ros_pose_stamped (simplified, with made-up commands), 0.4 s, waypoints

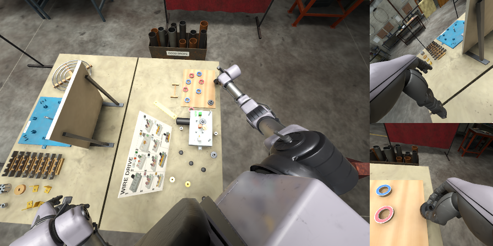R 491 -622 53, 27 27 -92, 28 -94 -19, 16, tips 14 32 124, 22 61 126, 5 63 124, -11 41 61, -27 38 56. L 379 394 288, 0 0 -100, -78 -63 0, 96, tips 15 12 123, 26 -105 124, 5 -106 125, -16 -106 122, -40 -102 103. Base. Camera 199 -34 842, 24 -21 -95, -66 -75 0
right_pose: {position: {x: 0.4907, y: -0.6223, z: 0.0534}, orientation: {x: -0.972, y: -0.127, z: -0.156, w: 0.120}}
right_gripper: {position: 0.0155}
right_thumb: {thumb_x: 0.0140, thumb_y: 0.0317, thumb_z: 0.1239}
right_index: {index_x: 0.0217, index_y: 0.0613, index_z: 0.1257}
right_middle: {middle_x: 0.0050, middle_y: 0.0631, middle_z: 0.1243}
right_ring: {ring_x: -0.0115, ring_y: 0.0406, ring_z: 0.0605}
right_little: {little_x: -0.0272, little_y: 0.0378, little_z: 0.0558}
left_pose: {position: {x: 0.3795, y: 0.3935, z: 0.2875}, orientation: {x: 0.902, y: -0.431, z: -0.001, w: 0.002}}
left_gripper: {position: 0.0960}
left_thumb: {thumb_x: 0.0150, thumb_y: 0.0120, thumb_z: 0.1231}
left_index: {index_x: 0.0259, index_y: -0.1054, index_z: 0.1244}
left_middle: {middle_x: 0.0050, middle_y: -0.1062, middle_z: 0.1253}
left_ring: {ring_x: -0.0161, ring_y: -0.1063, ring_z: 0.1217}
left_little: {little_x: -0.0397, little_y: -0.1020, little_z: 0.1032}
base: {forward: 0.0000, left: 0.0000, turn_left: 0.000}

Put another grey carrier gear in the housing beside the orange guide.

right_pose: {position: {x: 0.4925, y: -0.5495, z: 0.1120}, orientation: {x: -0.986, y: -0.106, z: -0.099, w: 0.079}}
right_gripper: {position: 0.0006}
right_thumb: {thumb_x: 0.0175, thumb_y: 0.0490, thumb_z: 0.1185}
right_index: {index_x: 0.0207, index_y: 0.0486, index_z: 0.1217}
right_middle: {middle_x: 0.0050, middle_y: 0.0576, middle_z: 0.1223}
right_ring: {ring_x: -0.0115, ring_y: 0.0419, ring_z: 0.0565}
right_little: {little_x: -0.0272, little_y: 0.0388, little_z: 0.0524}
left_pose: {position: {x: 0.3798, y: 0.3935, z: 0.2873}, orientation: {x: 0.902, y: -0.432, z: -0.001, w: 0.002}}
base: {forward: -0.0001, left: 0.0000, turn_left: 0.000}
